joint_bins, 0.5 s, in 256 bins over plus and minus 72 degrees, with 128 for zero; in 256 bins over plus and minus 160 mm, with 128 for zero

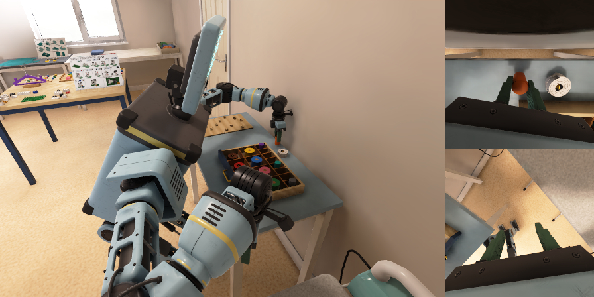R joints -45 102 98 133 106 -103 67, 359 -337 181, 0 0 -100, -18 -98 0, 63. L joints 121 64 -94 87 88 -82 33, 557 450 47, 6 1 -100, 17 -99 0, 29. Torso joints 324. Base. Camera 329 -705 720, -6 84 -54, 100 6 -2

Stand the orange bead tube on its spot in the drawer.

128 128 128 128 128 128 128 146 137 129 137 138 133 111 110 58 128 128 128 128
